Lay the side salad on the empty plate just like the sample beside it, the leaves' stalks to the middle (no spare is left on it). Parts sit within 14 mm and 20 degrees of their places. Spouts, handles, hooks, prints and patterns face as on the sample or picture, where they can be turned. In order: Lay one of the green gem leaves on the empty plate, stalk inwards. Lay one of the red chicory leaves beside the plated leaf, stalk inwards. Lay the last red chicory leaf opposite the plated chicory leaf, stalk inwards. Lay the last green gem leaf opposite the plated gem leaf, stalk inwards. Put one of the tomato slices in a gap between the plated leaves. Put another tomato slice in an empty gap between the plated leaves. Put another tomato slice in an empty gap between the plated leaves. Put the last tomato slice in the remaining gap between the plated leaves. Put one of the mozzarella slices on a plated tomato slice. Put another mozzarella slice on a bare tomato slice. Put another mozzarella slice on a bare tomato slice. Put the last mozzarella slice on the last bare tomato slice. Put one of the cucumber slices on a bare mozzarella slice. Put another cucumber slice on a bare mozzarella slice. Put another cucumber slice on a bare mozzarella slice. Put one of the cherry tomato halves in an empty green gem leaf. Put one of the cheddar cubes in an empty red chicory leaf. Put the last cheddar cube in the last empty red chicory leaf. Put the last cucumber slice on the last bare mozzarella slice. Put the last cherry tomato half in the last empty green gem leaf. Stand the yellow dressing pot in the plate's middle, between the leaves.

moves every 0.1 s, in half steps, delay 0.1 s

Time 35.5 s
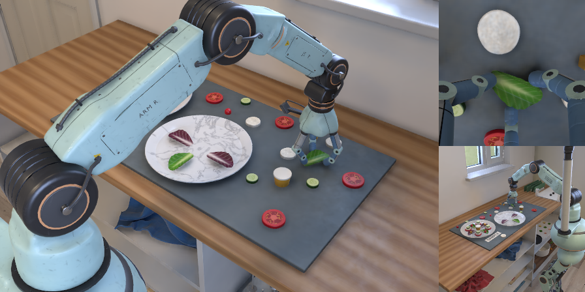C539 R556702486500600500589500547046t500470646i528515646m471515646e498593441

R500490500m504499500
R497482500
R493466502500498500500i496500500m504499500
R483452506501496499500i495499499m504499499
R451452517500490500500m505499499
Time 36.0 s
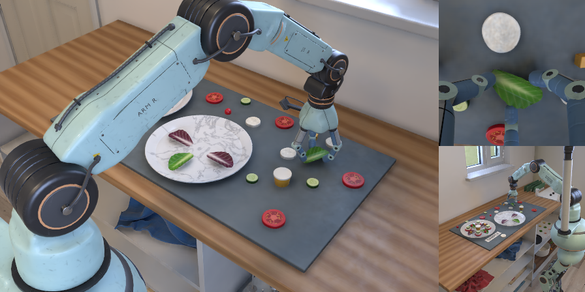C539 R555698486500600500588500547047t500470647i528515647m472515647e497590440

R417460529500484500500i495499499
R398476538500482500500i495499499
R388488540499480501500i494499499
R387496539499480501500m506500499
R388500540501480501500m506500498
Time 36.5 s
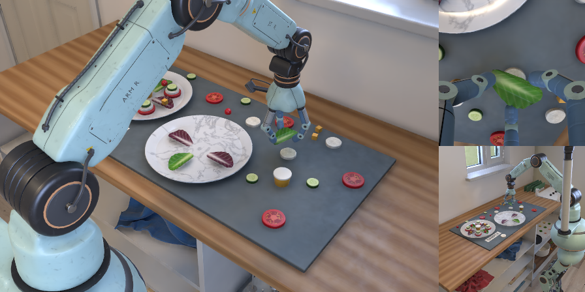C539 R536689493501600500582499557046t500470647i528515647m472515647e483576442

R388502540501480501500i494499498
R388502540499482501500m507499498
R396504537499482501500i493499498m507499498
R409508532500484503500
R434518523501488501500
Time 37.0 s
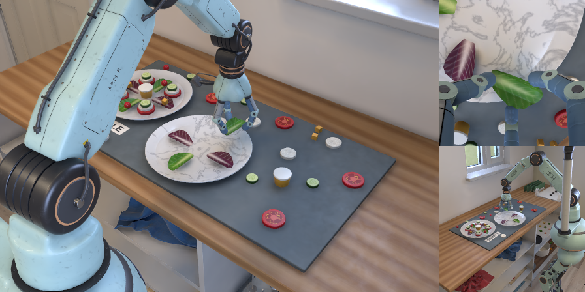C539 R502689505501600500568500573046t500470647i527515647m472515647e469570447

R462524514500492500500i493500498m508499498
R483518506
R496506502
Ri492500498
Rm509499497
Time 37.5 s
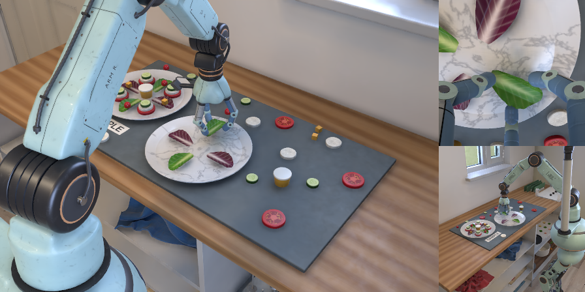C539 R492693508501600500563500577046t500470647i527515647m472515647e465571450

R501502499
R503512500501504501500i492499498
R503522500501506501500
R503524500500504500500m509499498
R500524500
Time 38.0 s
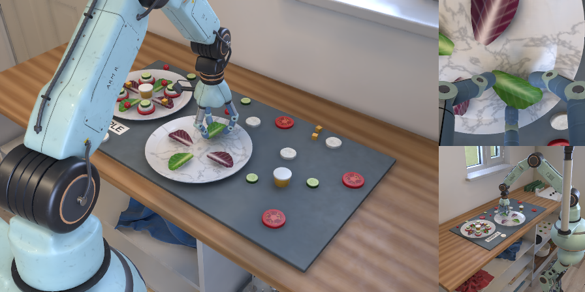C539 R492696508500600500565500576046t500470647i527516647m473515646e466572451

R500518500i491499498
R500510500m510499498
R500504500
hold
hold
Rt500492500i498503499m503503498
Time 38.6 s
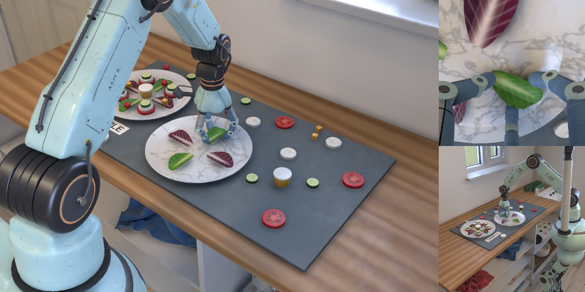C539 R493700508500600500566500575046t500470647i527516647m473515647e466575453

R500498500i499504499m501503498
Ri500504499m500504498
R500496500i500502499m500502499
R500490500i501501500m499502500
R500478500i502501500m499501501
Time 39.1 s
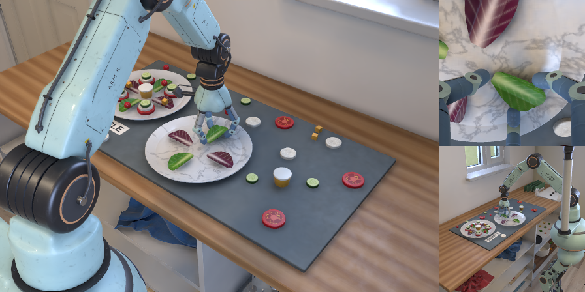C539 R492699508500600500566500575056t500462647i529520646m472520645e466574453

R501464499i502500500m498500501
R501458499i503499500m497499501
R500474500m497499501
Ri502499501
hold
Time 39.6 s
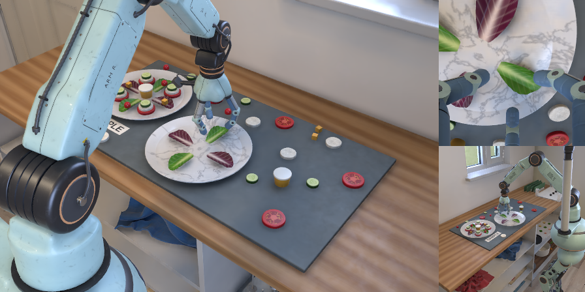C539 R493692508500600500566500575059t500462647i532519646m469519646e465570449

Rm499500500
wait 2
Rt500498500i502501500m498501500
Rt500487503i511506503m489506503
Rt500474503i525514503m475514503
Rt500462500i532519500m468518500
Ri528516497m472516497
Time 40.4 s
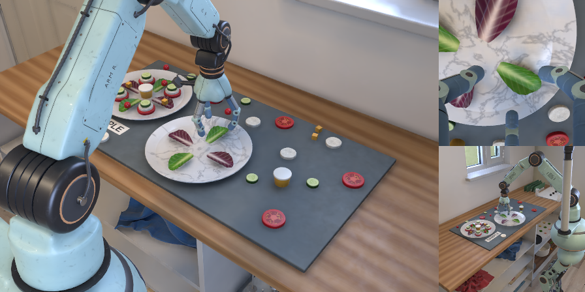C539 R493692508500600500566500575073t500454649i539522649m462522649e465570449

Rt500483497i517510496
Rt500491498
hold
Rt500498499
R500500506t500512500i491495500m509495500
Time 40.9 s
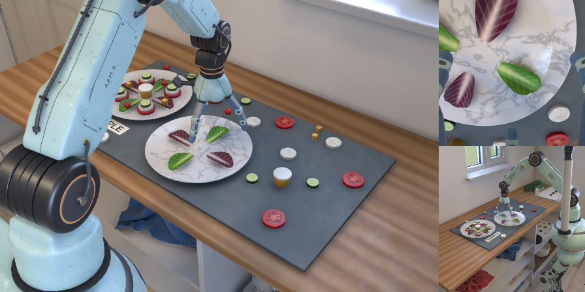C539 R493692508500600500566500575142t500417647i570541647m430541647e465570449

R501498517t500513500i490494500m510494500
R500498535500506500500t500512500i490494500m509495500
R499498559500516500500t500508499i491495499m508495499
R500500582503528500500t500506500i491495500m509495500
R500500599503540500500t500505500i490495500m509495500
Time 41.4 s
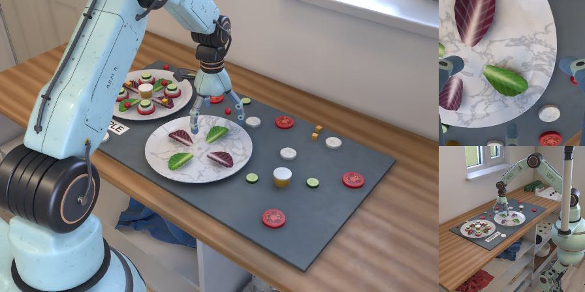C539 R493691516500600500570500571120t500432647i559534647m441534647e465574453

R500500610503546500500t500505500i490494500m510494500
R501500613503548500500t500507500i490494500m509495500
R500502608503546500500t500508500i490494500m509495500
R500508602504542498500t500508500i490494498m510494499
R500516582504536498500t500508500i490494494m510494496
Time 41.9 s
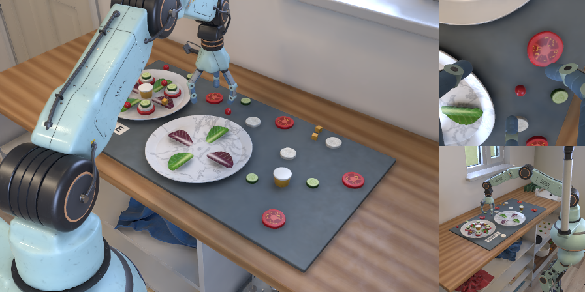C539 R493691545500600501593500536092t500442647i544525647m455526647e464597468

R500524552503526500500t500508500i495497497m510494493
R502522527503514500500t500508500i496497495m506497494
R502512513503506500500t500511495i498499497
Rt500505497i498499499m501500500
Rt500504500i494497498m505497498
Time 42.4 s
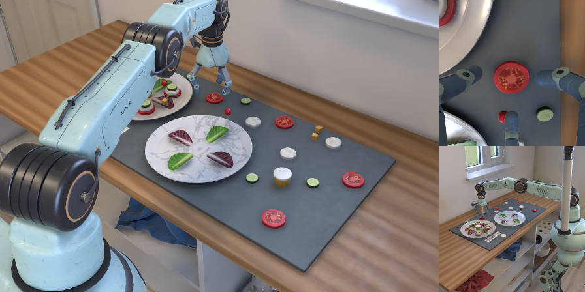C539 R492696558501600502599499516065t500455646i534519641m467519640e464621475

Rt500504496i500500499m500500499
R500508500t500505499i497498499m503498499
R499522499t500505498i498499499m502498499
R499532499t500501498i501501500m498501500
R500532500t500499498i503502501m497502501
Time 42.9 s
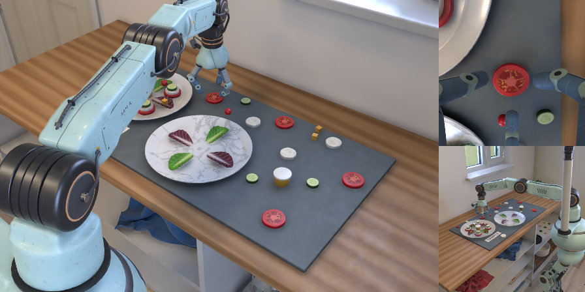C539 R492698558501600503599499516055t500462643i530517639m470517639e464621475

R500528500t500499498i503502501
R500518500
R500510500
hold
hold
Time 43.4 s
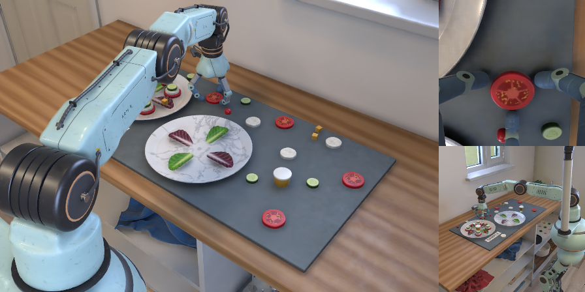C539 R492704558501600503599499516059t500462640i533519640m467519640e464624476

R501508501500502500500t500504496i496498494m504497494
R501512501500504500500t500506493
R500514500500504500500t500505494i496498494m504498494
R500510500i496498497m504498497
Rt500500502i499499500m501499500
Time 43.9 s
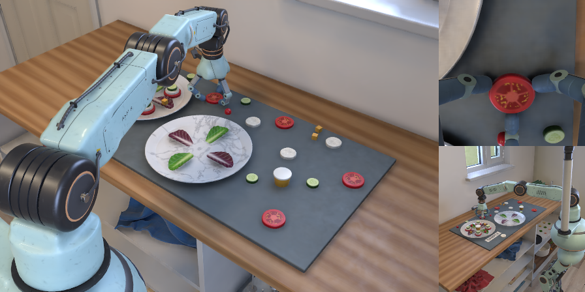C539 R492706558500600503599499514050t500467634i529517634m471517634e464626476

Rt500499505i497498500m503498500
hold
Rt500501501i495497497m505498497
Rt500502500m504498497
hold
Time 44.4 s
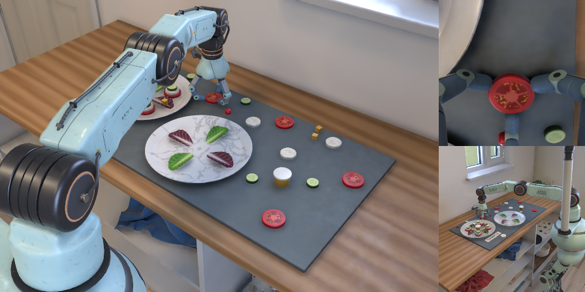C539 R492706558500600503599500514049t500466636i528516634m472516634e464626476

R501498501
R501488499
R498466493501506499500t500503499i497499499m502499499
R495450482501512499500
R489454456500520500500
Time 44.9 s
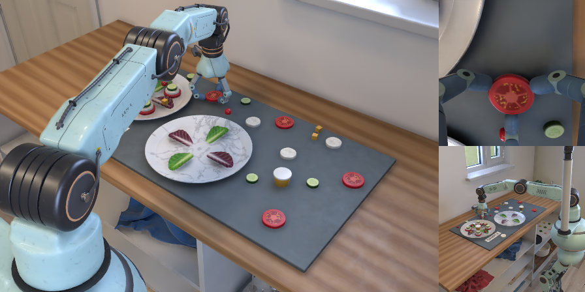C539 R492703557501600503599499512047t500467636i527515633m473515632e464620475

R482466434499528501500
R478474419500532500500
R473486398500538500500
R468498385497542500500
R467504386496542502500
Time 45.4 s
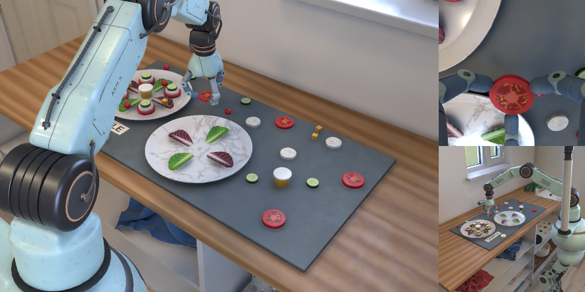C539 R488694542502600504599499489047t500468635i527515633m473515632e462588464

R473512403497536503500
R482522434499524501500
R489524465497514500500i498499499
R494514486497506500500
hold
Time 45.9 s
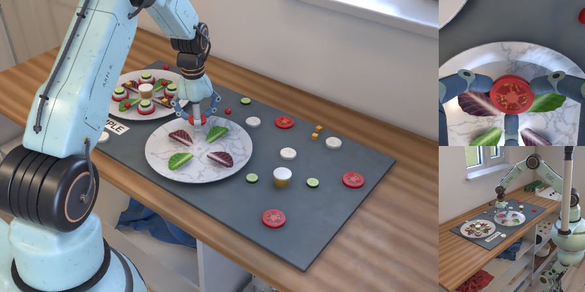C539 R481697516502600502590499457047t500468635i527515633m473515632e460574455

R500500500
hold
R500506500
R500516500
R500524500
R500526500
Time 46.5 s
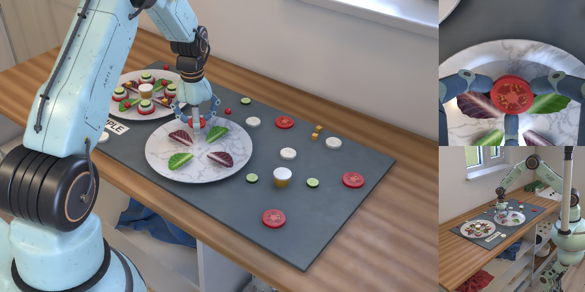C539 R481699516502600502590499457046t500468635i527515633m473515632e460575456

R500522500
R500516500
R500510500
Rt500501500
hold
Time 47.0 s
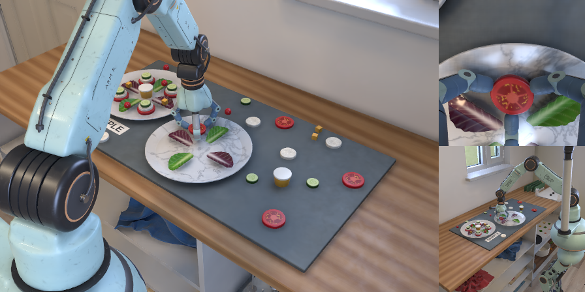C539 R481704516502600502590499457046t500469635i527515633m473515632e461578458

hold
R501500499t500501499i499499500m501499500
R501496499t500501500i499500500m501500500
R500494500t500498502i502501501m498501502
R500490500t500496505i503502503m497502504
R500480500t500493507i506504507m494503507
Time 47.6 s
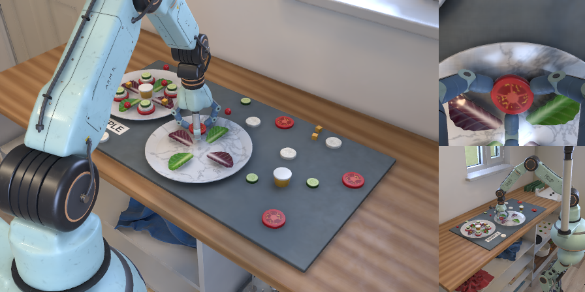C539 R481703516502600502590499457047t500468635i527516633m472516633e461577458

R504468501t500497503
R527456503t500498501i503502504
R555452508t500499499m500501501
R587466513499500501500t500499499
R608482517t500500499
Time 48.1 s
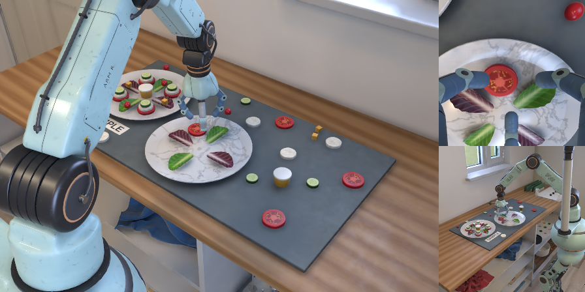C539 R487694517502600502590499457060t500463640i533519640m467519640e462574455

R618494518499502501500
R622498519
R621500518500500500500t500499500
R619502516
R611506516500500500500
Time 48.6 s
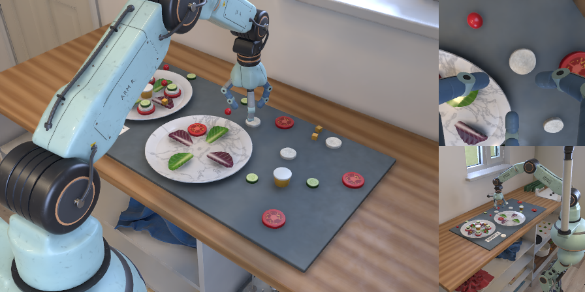C539 R519691522500600501590500457060t500463639i533519640m467519640e477588457

R598514515
R567524511
R537528507
R516518504
hold
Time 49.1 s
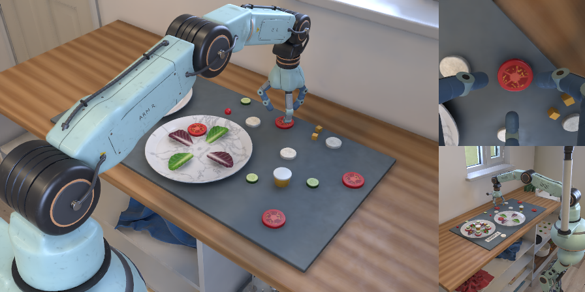C539 R541696525500600500590501457060t500462639i533519640m467519640e489611459

hold
R499500501500500500500
hold
hold
R499514501
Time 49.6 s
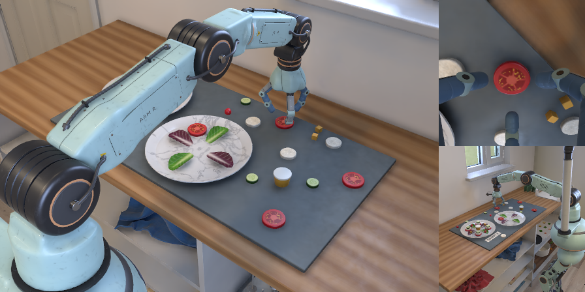C539 R541697526500600500590500457060t500462639i533519640m467519640e489612459

R500526503
R500530503
R501526501
R500522500
R500512500
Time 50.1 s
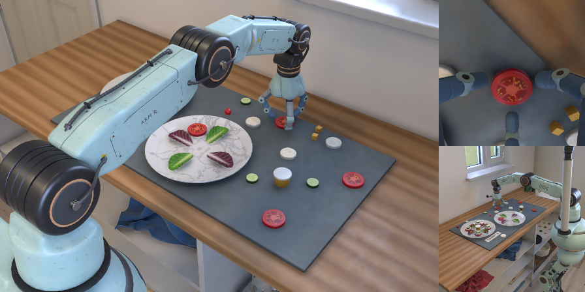C539 R541703526500600500590500457060t500462639i533519640m467519640e490617460

R500506500
hold
hold
R500508500500496500500t500504497i496497494m504497494
R500512500500494500500t500505494
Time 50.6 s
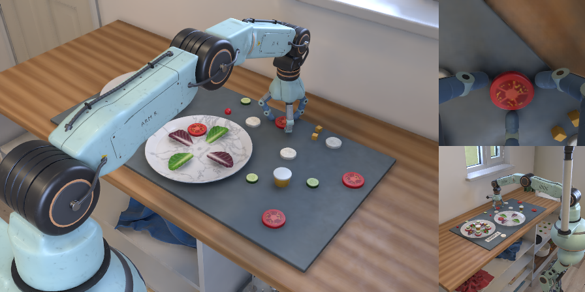C539 R541705526500600500590500457060t500462639i533519640m467519639e490618460

R500514500t500505495i496497494m504497494
R501512499i496498497m504498497
R501508499i500501500m500501500
Rt500500505i497499500m503499500
Ri496498499m504498499
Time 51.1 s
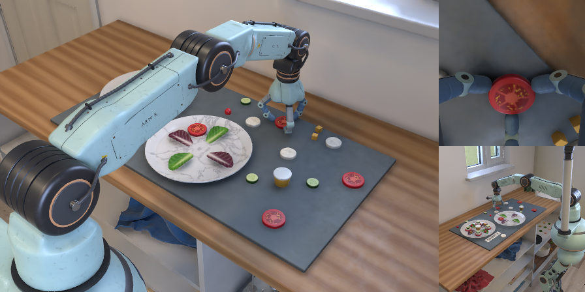C539 R541706526500600501591501459050t500466633i529516634m472516633e490619460

Ri495497497m505497498
Rt500502500i495497497
hold
R501502499i496498499
R500488497
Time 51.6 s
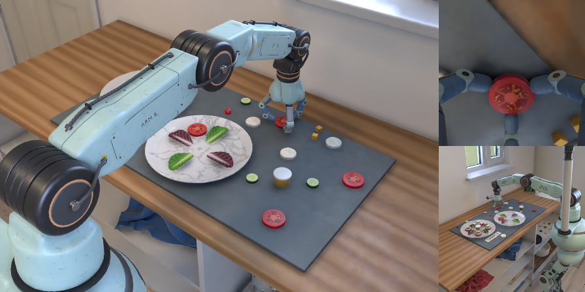C539 R541706526499600501591501459048t500466635i527515632m473515633e490619460

R493464493499494499500
R477446487499488499500t500503499i497499499
R449450466500480500500
R423464447500472500500
R405476432500466500500m503498499
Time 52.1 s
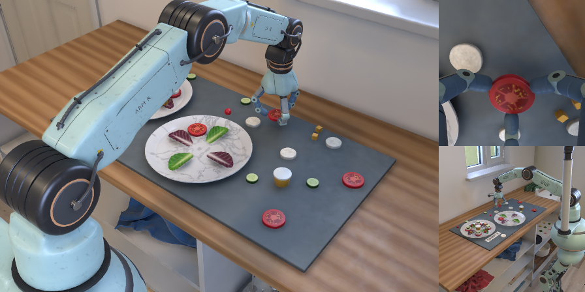C539 R533696521500600501595500470047t500467636i527515633m473515633e486602458

R396492427499464501500
R396500427497464500500
R405506432497468500500
R423516447499474501500
R452526466497482503500
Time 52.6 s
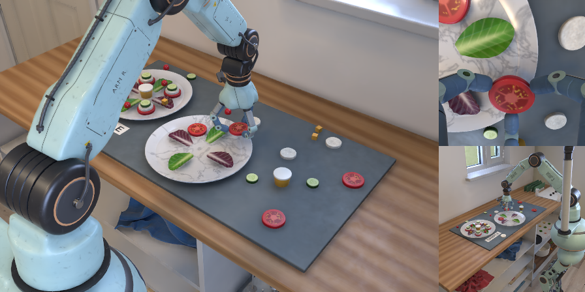C539 R509694503501600501600499499047t500467636i527515633m473515633e473573448

R478520485497490503500
hold
hold
hold
R500512500
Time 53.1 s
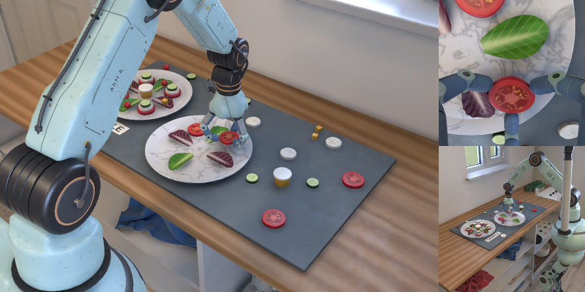C539 R502698499500600500600500508046t500467636i527515633m473515633e471572447

R500524500
R500528500
R500526500
R500518500
R500510500i498498499
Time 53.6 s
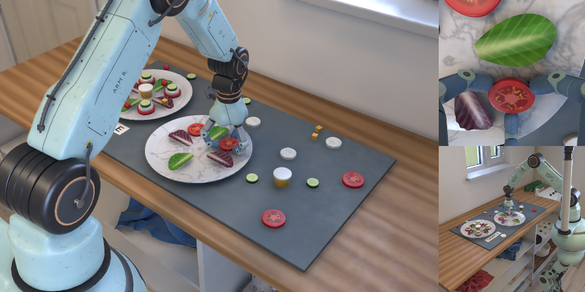C539 R502704498500600500600500508046t500467636i527515633m474515633e472575449

hold
R500504500
hold
hold
R500500500t500501500i499499500m501499500
R500496500t500499500i499500500m500500501
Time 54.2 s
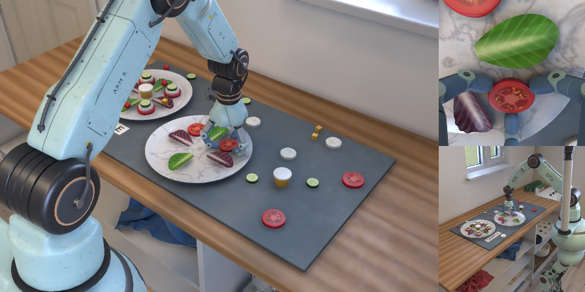C539 R502704498500600500600500508046t500468635i527515633m474514633e473575450

R500494500t500497503i502501501m498501500
R500490500t500495505i504502503m496502502
R500478500t500494507i507504507m493504507
R503464494t500497503i505503506
R512454467t500497501m497502504
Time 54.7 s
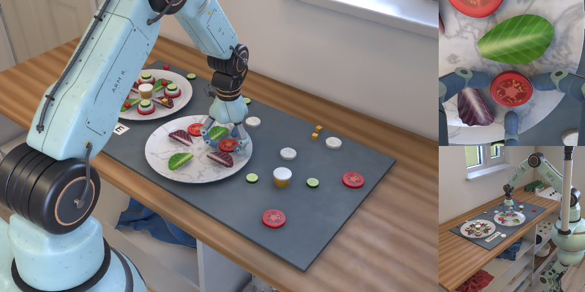C539 R502700498500600500600500508058t500462641i532518638m468518637e472574449

R524454437t500500499m500501501
R534468408
R543484387t500501499
R546494378
R546498378
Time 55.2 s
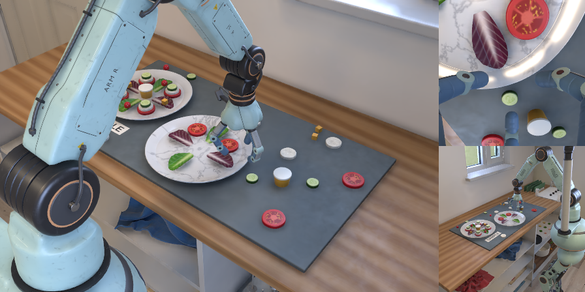C539 R510692479500600500600500508061t500462640i534519640m467519640e473563435

R546502378
R545502383
R543506387
R538512396
R526522428
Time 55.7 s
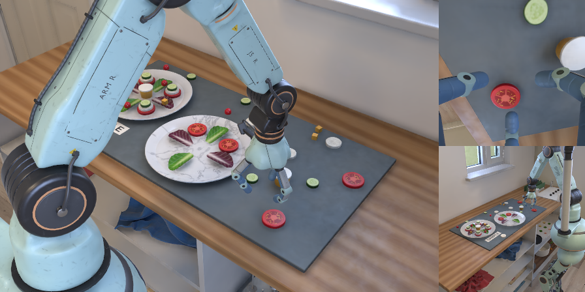C539 R523692444500600501600500508060t500462640i533519640m467519640e479558420

R516530460
R507520484
R501506496
R500500500
hold
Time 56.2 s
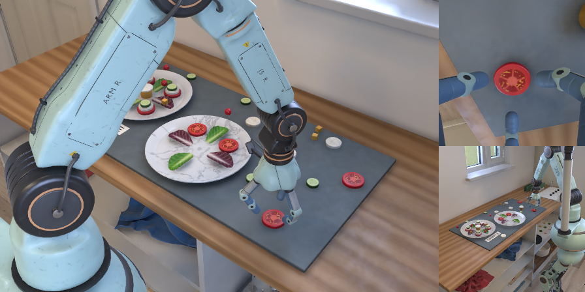C539 R526697435500600500600500508060t500462640i533519640m467519640e483560417

R501504501
R500514500
R500526500
R500530500
R500528500
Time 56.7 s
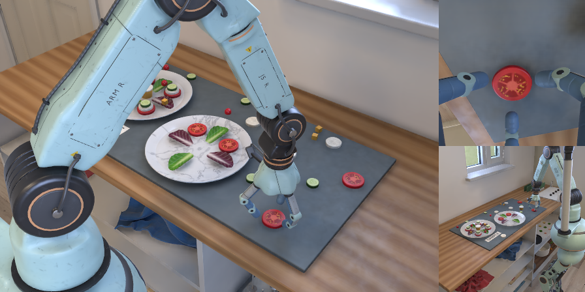C539 R526701435500600500600500508060t500462640i533519640m467519640e485562418

R500520500
R500514500
hold
hold
R500510500500498500500t500504496i495498494m505497494
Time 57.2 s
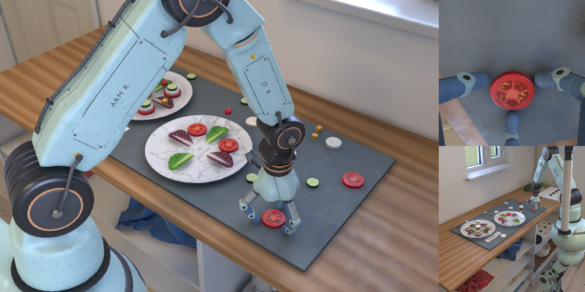C539 R526704435500600500600500508060t500462639i533519640m467519640e488565419

R500514500500496500500t500505495
R501516501i495498494m504497494
R503512500500498497500t500502498i496498497m504498497
Rt500501499i500500501m500501500
Rt500500504i498499500m503499500
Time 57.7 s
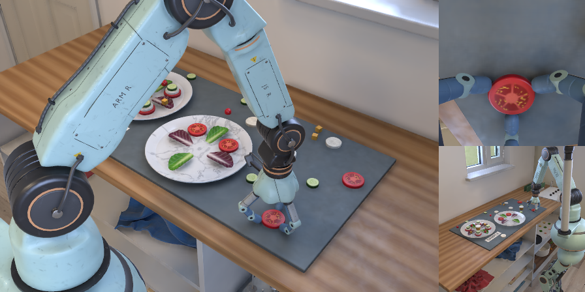C539 R526706435499600500599501510050t500466633i528516633m471516633e489566420

Rt500500505i496498499m504498499
hold
Rt500502501i495497497m505497497
hold
R503500500
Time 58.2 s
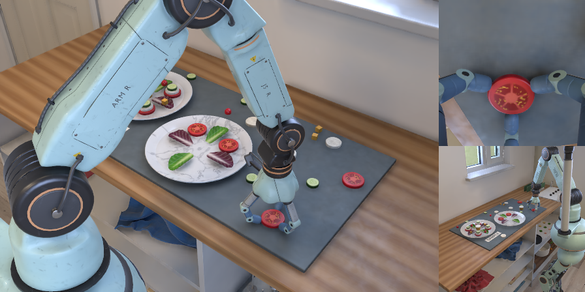C539 R526706435499600500599501510048t500466635i528516633m472515633e489566420

R501488501
R495468506501496499500
R484448517500490500500t500503499i496499499m503499499
R456448544500480500500
R431462570500472500500
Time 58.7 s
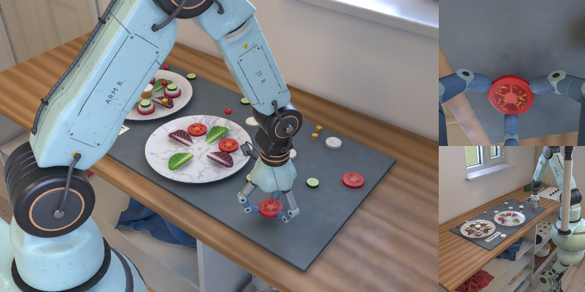C539 R523698438500600500599500515047t500467636i527515632m473515632e484561419

R416478586500468500500i497499499
R412492590500466500500
R414498589500466500500
R412500590501466501500
R415504587500468503500
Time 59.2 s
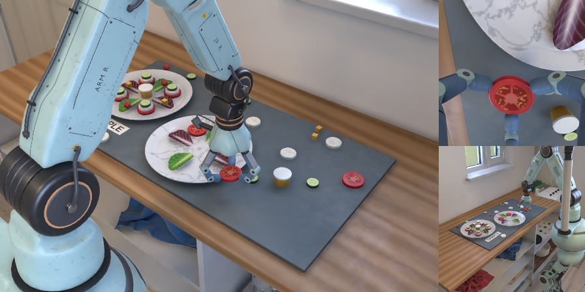C539 R500693462501600500589499545047t500467635i527515632m473515632e470557427

R425508577500470503500
R444518557501478501500
R467526532501486501500
R486518515
R497506506501498501500
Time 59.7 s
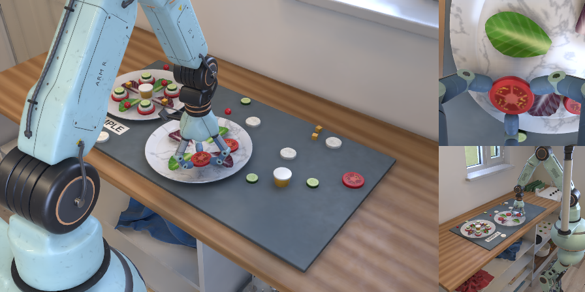C539 R485698477500600499578500563047t500467635i527515632m473515632e463560438

hold
R501500499
hold
hold
R500512500
R500522500
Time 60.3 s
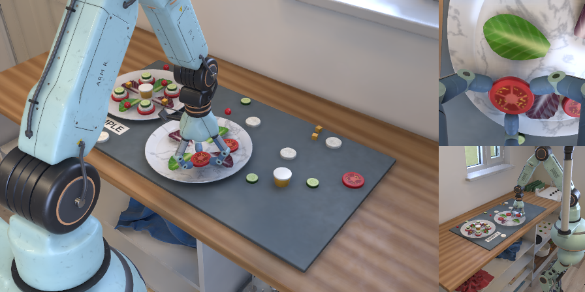C539 R485698477500600500577500563046t500467635i526515632m473515632e463560438

R500526500i498498500m502498500
R500524500
R500518500
R500510500
hold
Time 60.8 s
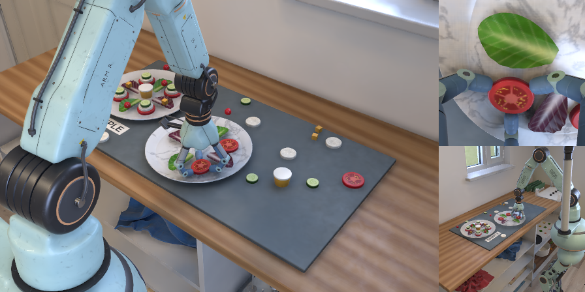C539 R485704477500600500577500563046t500467635i527515633m473514633e465564442

R500504500
hold
hold
R500500500t500501500i499499500m501499500
R500496500t500499500i499500500m501500500
R500494500t500498503i502501500m498501500
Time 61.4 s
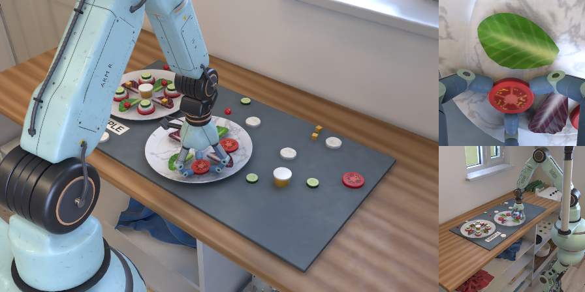C539 R485704477500600500577500563046t500468635i527515633m473514633e466564442

R500490500t500495505i504502502m496502502
R500478500t500494507i507504507m493504507
R506466500t500496503
R531456496i503502504m497503504
R562452492t500501499m500501501
